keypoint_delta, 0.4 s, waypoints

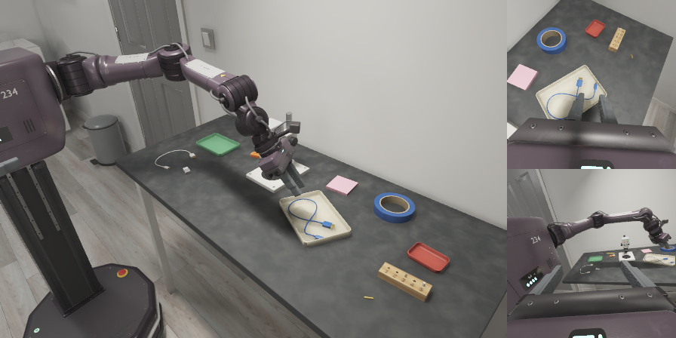R -553 332 624, 52 7 85, 84 13 -53, 110. L 83 534 734, 53 82 -21, -37 0 -93, 27. Camera 687, -3 54 84, 100 6 0

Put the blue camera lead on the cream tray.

R500500500 L498489501498500501498500501
